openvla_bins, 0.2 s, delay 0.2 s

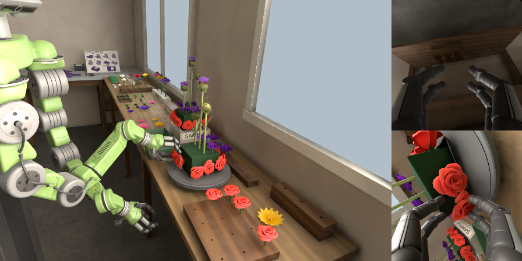R -100 103 1163, 72 41 56, -67 63 40, 44, tips 19 -30 146, 18 30 147, -18 31 147, -18 -30 146. L -199 400 1119, 58 52 62, -33 -55 77, 44, tips 19 30 146, 18 -30 147, -18 -30 147, -18 30 146. Base. Camera 1530, 4 -92 -40

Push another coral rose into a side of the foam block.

124 119 116 137 136 139 83 128 128 128 128 128 128 128 128 128 128 128 128 128 128 128 128 128 128 89 128 128 128 128 128 128 128 128 128 128 128 128 128 128 128
